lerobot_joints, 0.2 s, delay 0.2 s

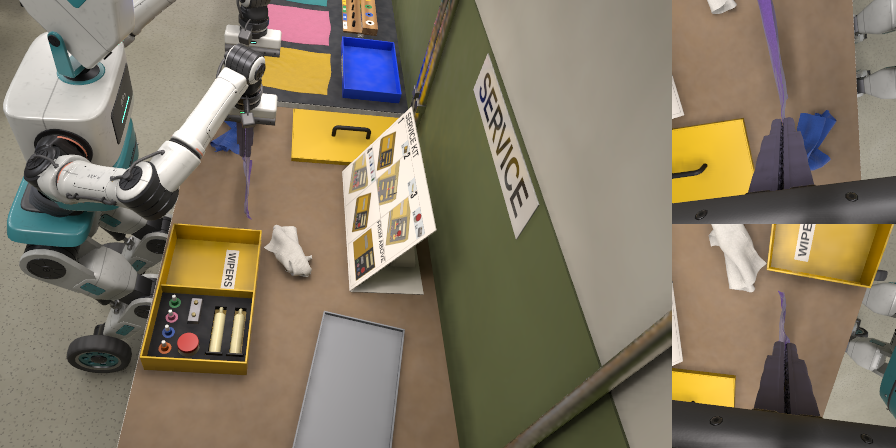R joints 120 35 -85 85 -61 107 -28, 442 -149 268, 0 14 -99, -100 6 1, 2. L joints 128 18 -98 74 -53 101 -35, 452 63 271, -1 -6 -100, -100 6 1, 2. Torso joints 238. Base. Camera 471 -1063 1131, 15 62 -77, 99 -8 13
{"right_j1.pos": 120.3, "right_j2.pos": 35.0, "right_j3.pos": -85.0, "right_j4.pos": 85.4, "right_j5.pos": -60.5, "right_j6.pos": 106.7, "right_j7.pos": -28.3, "right_grip.pos": 2, "left_j1.pos": 128.1, "left_j2.pos": 17.7, "left_j3.pos": -97.6, "left_j4.pos": 74.2, "left_j5.pos": -53.5, "left_j6.pos": 100.9, "left_j7.pos": -34.5, "left_grip.pos": 1, "t1.pos": 238.2, "forward.pos": 0.0, "left.pos": 0.0, "turn_left.pos": 0.0}

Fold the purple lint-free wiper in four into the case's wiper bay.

{"right_j1.pos": 120.3, "right_j2.pos": 35.0, "right_j3.pos": -85.0, "right_j4.pos": 85.4, "right_j5.pos": -60.5, "right_j6.pos": 106.7, "right_j7.pos": -28.3, "right_grip.pos": 0, "left_j1.pos": 128.1, "left_j2.pos": 17.7, "left_j3.pos": -97.7, "left_j4.pos": 74.2, "left_j5.pos": -53.5, "left_j6.pos": 100.9, "left_j7.pos": -34.5, "left_grip.pos": 0, "t1.pos": 238.2, "forward.pos": -0.1, "left.pos": 0.0, "turn_left.pos": 0.0}
